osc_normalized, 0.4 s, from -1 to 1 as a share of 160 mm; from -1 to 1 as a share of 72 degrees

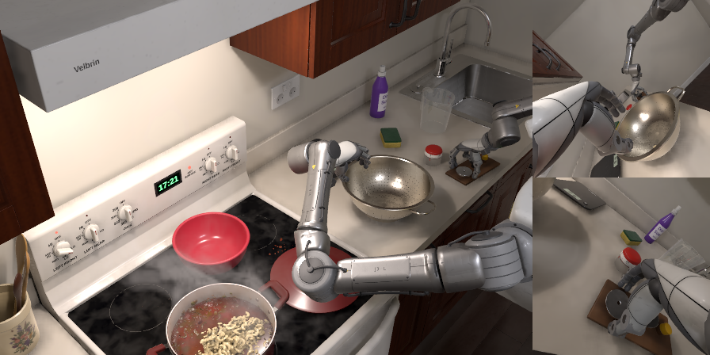R 489 -490 16, 0 0 -100, 99 -17 0, 70, tips 12 8 134, 25 94 135, 6 94 135, -11 43 72. L 607 10 219, 2 -50 -87, 21 85 -48, 52, tips 13 -17 134, 25 -84 135, 7 -84 135, -11 -85 131. Base. Camera -188 1194 1248, 56 -57 -60, -72 -69 -1

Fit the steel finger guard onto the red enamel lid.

[0.000, 0.000, 0.000, 0.000, 0.000, 0.000, -0.06, 0.010, 0.031, 0.000, 0.000, -0.040, 0.000, 0.000, -0.039, 0.000, 0.000, 0.000, 0.000, 0.000, 0.000, 0.000, 0.000, 0.000, 0.000, 0.00, 0.000, 0.000, 0.000, 0.000, 0.000, 0.000, 0.000, 0.000, 0.000, 0.000, 0.000, 0.000, 0.000, 0.000, 0.000]
